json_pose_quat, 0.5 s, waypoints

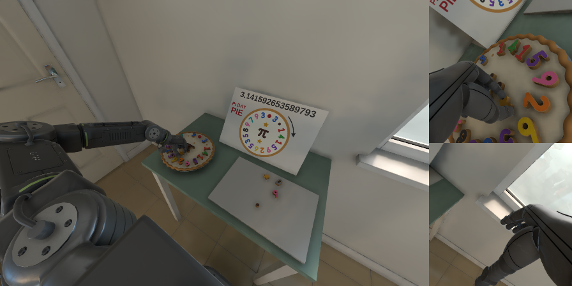R 522 -317 328, 0 0 -100, 100 0 0, 81, tips 13 -10 103, 18 89 104, 3 90 105, -11 90 102, -24 88 86. L 431 454 57, 0 0 -100, -95 32 0, 7, tips 13 -26 105, 13 -55 106, 5 -37 56, -8 -35 50, -18 -34 45. Base. Camera 120 47 588, 59 41 -69, 57 -82 0
{"right": {"position": [0.522, -0.317, 0.328], "rotation": [0.000, -0.707, -0.707, 0.001], "gripper": 0.081, "thumb": [0.013, -0.010, 0.103], "index": [0.018, 0.089, 0.104], "middle": [0.003, 0.090, 0.105], "ring": [-0.011, 0.090, 0.102], "little": [-0.024, 0.088, 0.086]}, "left": {"position": [0.431, 0.454, 0.057], "rotation": [0.001, -0.585, 0.811, 0.001], "gripper": 0.007, "thumb": [0.013, -0.026, 0.105], "index": [0.013, -0.055, 0.106], "middle": [0.005, -0.037, 0.056], "ring": [-0.008, -0.035, 0.050], "little": [-0.018, -0.034, 0.045]}, "base": [0.000, 0.000, 0.000]}

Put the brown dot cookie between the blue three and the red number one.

{"left": {"position": [0.430, 0.431, 0.084], "gripper": 0.013, "thumb": [0.013, -0.021, 0.104], "index": [0.013, -0.057, 0.106], "middle": [0.005, -0.037, 0.062], "ring": [-0.008, -0.033, 0.055], "little": [-0.018, -0.033, 0.049]}}
